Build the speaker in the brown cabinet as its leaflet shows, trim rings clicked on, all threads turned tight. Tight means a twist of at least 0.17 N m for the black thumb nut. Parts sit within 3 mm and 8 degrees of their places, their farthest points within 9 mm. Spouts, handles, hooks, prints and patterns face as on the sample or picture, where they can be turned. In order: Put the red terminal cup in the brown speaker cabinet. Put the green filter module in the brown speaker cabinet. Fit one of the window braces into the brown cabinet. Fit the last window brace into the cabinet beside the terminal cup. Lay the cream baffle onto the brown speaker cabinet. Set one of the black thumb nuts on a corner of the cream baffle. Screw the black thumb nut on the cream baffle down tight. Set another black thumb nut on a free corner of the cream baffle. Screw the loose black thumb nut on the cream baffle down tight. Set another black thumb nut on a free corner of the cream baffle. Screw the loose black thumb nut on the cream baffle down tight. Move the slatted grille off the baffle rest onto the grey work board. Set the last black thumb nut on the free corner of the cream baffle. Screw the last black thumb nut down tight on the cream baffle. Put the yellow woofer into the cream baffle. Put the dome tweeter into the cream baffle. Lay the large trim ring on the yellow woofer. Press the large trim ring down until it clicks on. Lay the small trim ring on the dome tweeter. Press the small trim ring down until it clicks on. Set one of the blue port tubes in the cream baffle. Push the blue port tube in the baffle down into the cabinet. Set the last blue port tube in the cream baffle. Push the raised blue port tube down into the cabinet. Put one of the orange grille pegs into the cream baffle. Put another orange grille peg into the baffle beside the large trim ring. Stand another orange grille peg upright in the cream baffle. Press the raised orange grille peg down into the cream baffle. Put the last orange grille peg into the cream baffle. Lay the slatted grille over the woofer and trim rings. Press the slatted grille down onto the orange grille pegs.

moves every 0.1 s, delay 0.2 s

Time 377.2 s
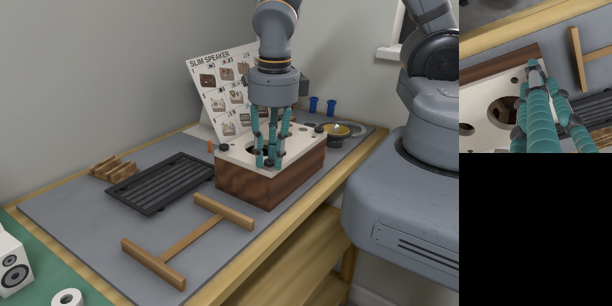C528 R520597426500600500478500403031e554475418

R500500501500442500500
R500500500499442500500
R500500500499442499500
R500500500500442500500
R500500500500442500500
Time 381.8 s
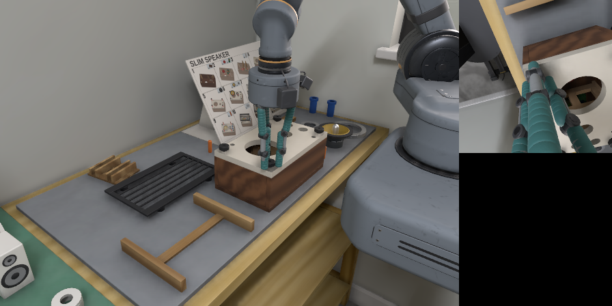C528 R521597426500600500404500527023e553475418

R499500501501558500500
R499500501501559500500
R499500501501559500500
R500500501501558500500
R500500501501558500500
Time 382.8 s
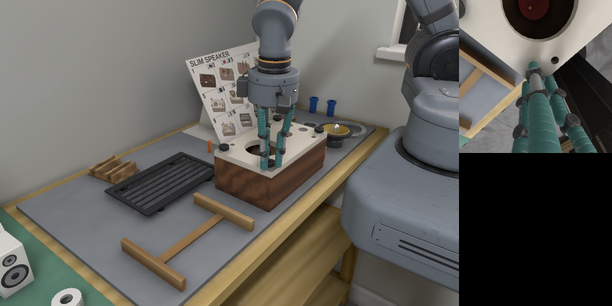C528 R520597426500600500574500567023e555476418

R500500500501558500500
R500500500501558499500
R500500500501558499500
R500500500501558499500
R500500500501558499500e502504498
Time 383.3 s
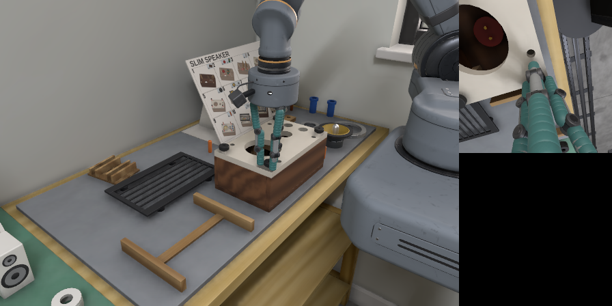C528 R520597426500600500594500467023e556477417

R500500500501558499500
R500500500501558500500
R500500500501558500500
R500500500501555499510
R499500500501537499508e504507496
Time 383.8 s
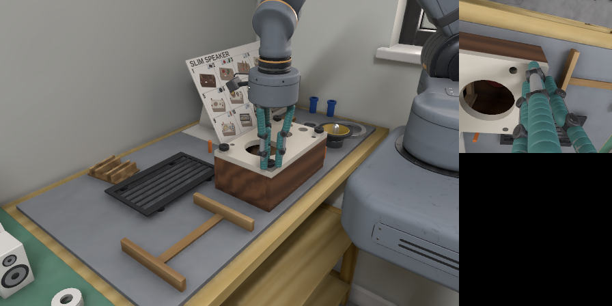C528 R520597426500600500515500401023e557478417

Re508509494
R501500499500482500500
R501500499500456500500
R499501501500444500500
R499500501499442500500
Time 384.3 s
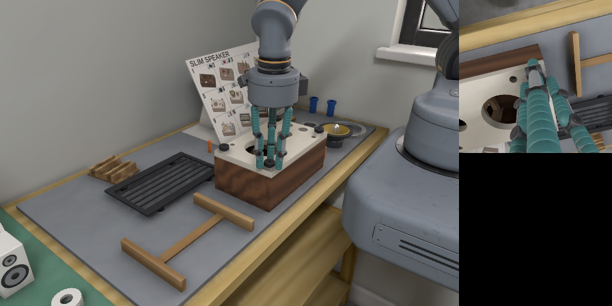C528 R521597426500600500492500400031e559481415

R500500500499442500500
R501500499500442500500
R500500500500442500500
R500500500499442500500e500500501
R500500500499442500500
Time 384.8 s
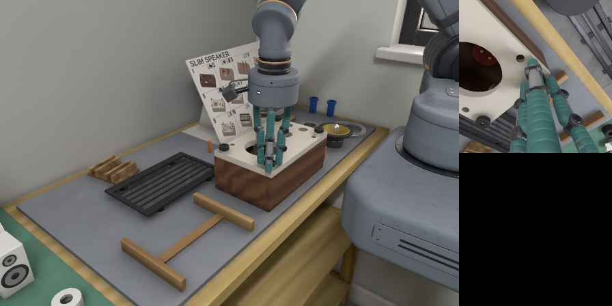C528 R520597426500600501584501446031e558479416

R501500500500442500500
R500500500500442500500
R499500500500442499500
R500500500499442499500
R500500500499443500500
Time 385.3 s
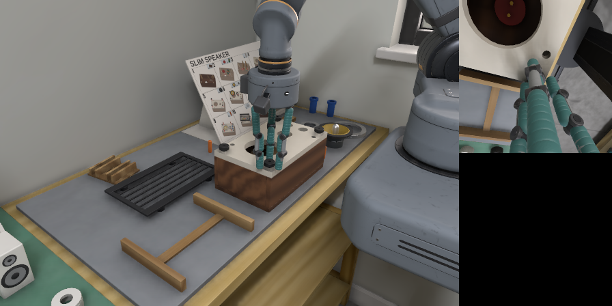C528 R520597426500600501588500548031e557478416

R500500500499442500500
R500500500500442500500
R500500500500442500500
R500500500500442500500e500501499
R500500500500442499500
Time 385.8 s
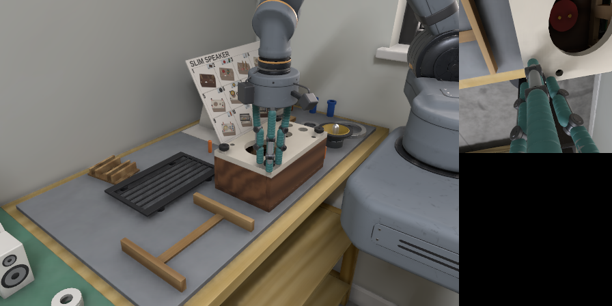C528 R520597426500600500499500600031e555476417

R501500500500442499500
R500500500499442500500
R499500500499442500500
R500500501500442500500
R500500500500442500500
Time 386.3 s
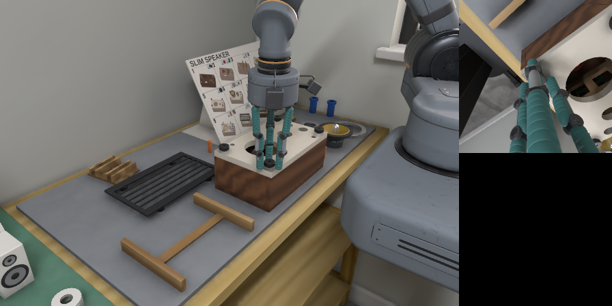C528 R520597426500600500412500547031e554476417

R500500500500442499500
R500500500500442499500e500501500
R500500500499442500500
R501500500499445500488
R500500500500462500500
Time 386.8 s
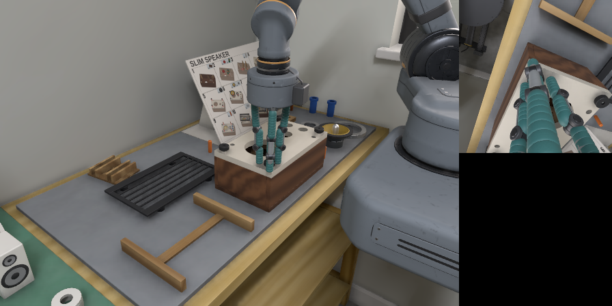C528 R520597426500600501417501444031e553475417

R499500500500482500500
R500500500500494500500
hold
R500500501500500500495
hold
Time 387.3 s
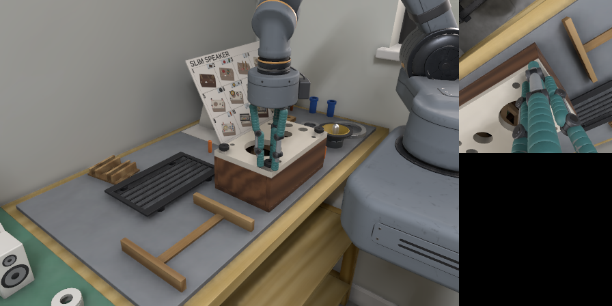C528 R520597426500600500452500412023e553475418

hold
R500500501500524500500
R500500501501548500500
R500500501501557500500
R500500501501558500500
R500500500501558500500
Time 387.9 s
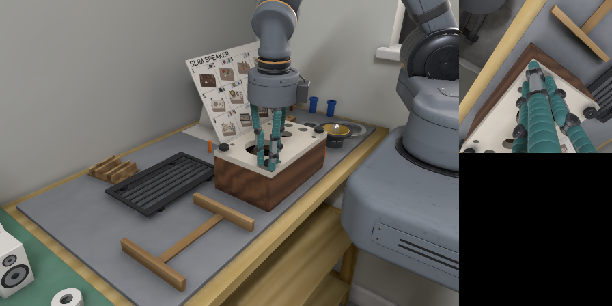C528 R520597426500600500418500442023e553475418

R500500500501558500500
R500500500501558500500
R500500500501558500500
R500500500501558499500
R500500500501558499500
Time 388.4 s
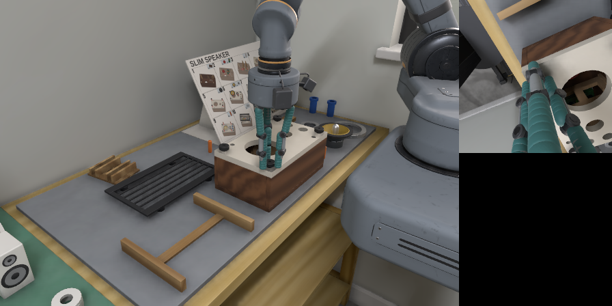C528 R520597426500600500410500544023e553475418

R500500500501558500500e503502499
R500500500501558500500
R500500500501558500500
R500500500501558500500
R500500500501558500500
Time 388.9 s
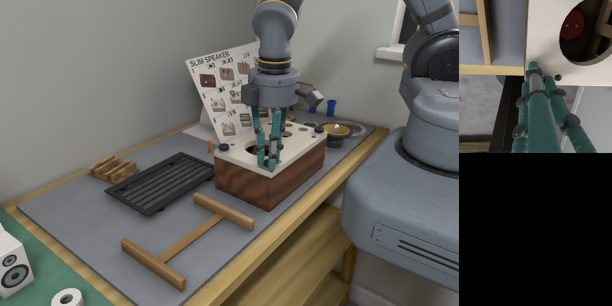C528 R520597426500600500497500600023e554476418

R500500500501558500500
R500500500501558500500
R499500500501558500500
R499500500501558500500e504504497
R499500500501558500500
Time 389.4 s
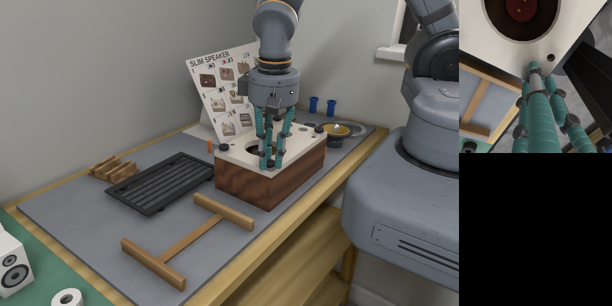C528 R520597426500600500587500550023e554476417

R499500500501558500500
R499500500501558500500
R499500500501558500500
R499500500501558500500e505503497
R499500500501558500500
